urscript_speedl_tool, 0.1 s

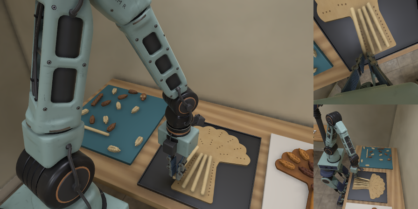R 53 609 464, 1 100 1, 81 0 -58, 12. Base. Camera 674, -1 60 80, 100 1 0

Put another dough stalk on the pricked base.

speedl(in_tool([0.007, -0.002, 0.061, 0.00, 0.00, 0.00]), a=5)
rq_move(233)
set_base([0.000, 0.000, 0.00])
